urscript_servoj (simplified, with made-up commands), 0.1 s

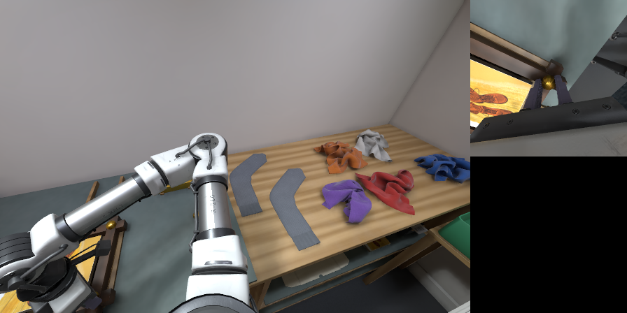R joints 16 97 -89 134 -84 86 168, 455 270 903, 0 0 -100, -76 -65 0, 26. Torso joints 624. Base. Camera 251 -25 1426, 74 -23 -64, -30 -96 0
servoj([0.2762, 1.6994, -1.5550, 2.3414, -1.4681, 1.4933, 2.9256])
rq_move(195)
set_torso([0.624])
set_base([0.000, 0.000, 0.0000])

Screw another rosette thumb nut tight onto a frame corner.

servoj([0.2754, 1.6995, -1.5551, 2.3405, -1.4671, 1.4942, 2.9238])
rq_move(160)
set_base([0.000, 0.000, 0.0001])
